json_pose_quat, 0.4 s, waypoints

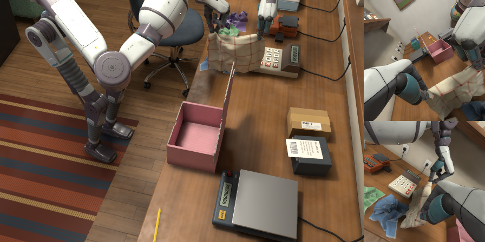R 637 84 988, -1 -1 -100, 98 19 -1, 0, tips 21 49 154, 25 66 155, 9 56 79. L 814 124 990, 0 -1 -100, -28 96 -1, 0, tips 20 -47 153, 25 -66 155, 9 -56 79. Base. Camera 1004 -1024 1743, -28 60 -75, 91 42 0
{"right": {"position": [0.637, 0.084, 0.988], "rotation": [0.000, -0.637, -0.771, 0.005], "gripper": 0.000, "thumb": [0.021, 0.049, 0.154], "index": [0.025, 0.066, 0.155], "middle": [0.009, 0.056, 0.079]}, "left": {"position": [0.814, 0.124, 0.990], "rotation": [0.002, 0.140, -0.990, 0.003], "gripper": 0.000, "thumb": [0.020, -0.047, 0.153], "index": [0.025, -0.066, 0.155], "middle": [0.009, -0.056, 0.079]}, "base": [0.000, 0.000, 0.000]}

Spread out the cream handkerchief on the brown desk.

{"right": {"position": [0.643, 0.050, 0.952], "rotation": [0.001, -0.637, -0.771, 0.004], "thumb": [0.024, 0.072, 0.145], "index": [0.030, 0.040, 0.145]}, "left": {"position": [0.821, 0.090, 0.955], "thumb": [0.022, -0.060, 0.149], "index": [0.027, -0.052, 0.151]}}
